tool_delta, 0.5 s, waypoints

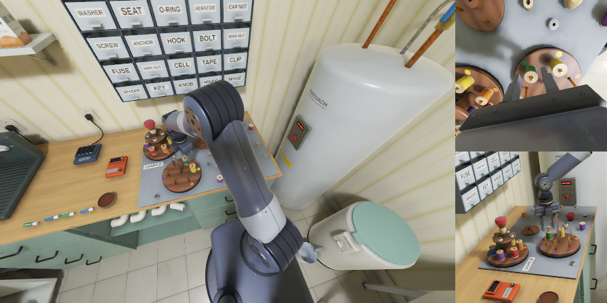R -203 607 457, 0 100 1, 72 1 -70, 42. Base. Camera 700, 1 78 62, 100 -1 0

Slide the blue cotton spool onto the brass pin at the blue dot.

R684551487500499457500
